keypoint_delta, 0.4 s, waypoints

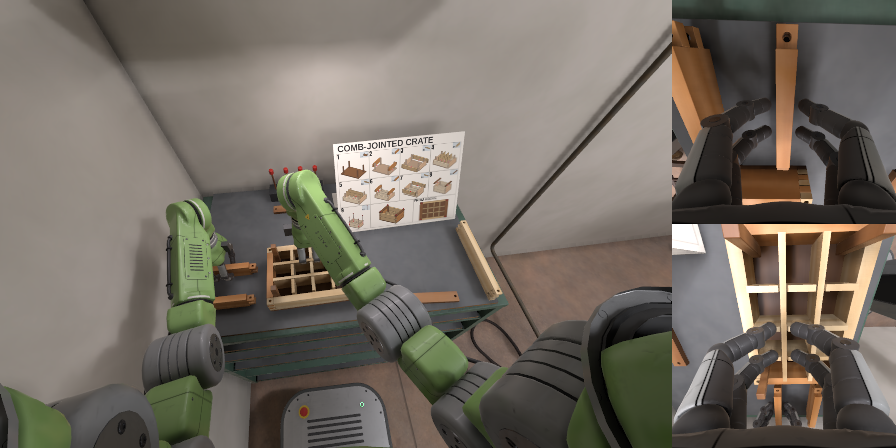R -75 664 382, 0 100 0, 14 0 -99, 14, tips 19 -15 146, 18 15 146, -18 16 147, -18 -15 146. L -333 736 367, 0 100 0, -12 0 99, 29, tips 18 23 146, 18 -22 146, -18 -23 146, -18 22 146. Base. Head -6 54. Camera 791, 0 81 59, 100 0 0

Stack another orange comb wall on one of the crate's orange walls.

R500500500501500495499500504t500500500i500500500m500500500r500500500 L500500500501499491499499509t500495500i500504500m500505500r500496500 B500500500 E500500
